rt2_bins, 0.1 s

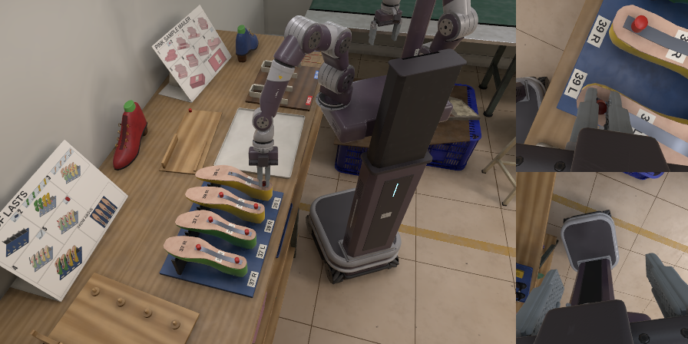R 321 -135 1111, 0 0 -100, 0 -100 0, 94. L -186 528 974, -36 11 -93, 27 96 1, 13. Base. Camera -981 711 1946, 65 -13 -75, -25 -97 -4

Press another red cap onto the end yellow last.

0 128 128 128 128 128 128 0 128 128 128 128 128 128 255 128 128 128
